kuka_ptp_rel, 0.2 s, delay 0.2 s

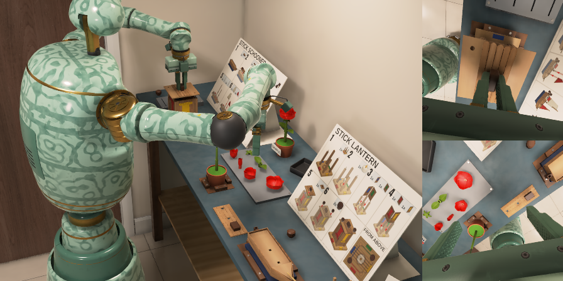R joints 117 61 -101 109 -117 113 -135, 460 -312 234, 0 0 -100, -58 -82 0, 110. L joints 114 51 -110 104 -112 96 -77, 491 266 167, 0 0 -100, 99 -15 0, 13. Torso joints 298. Base. Camera -393 -1575 1143, 41 75 -51, 88 -48 0

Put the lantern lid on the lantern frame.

L: PTP_REL {A1 -0.08, A2 0.09, A3 -0.04, A4 0.02, A5 -0.04, A6 -0.10, A7 -0.02}
L: GRIP(0.1)
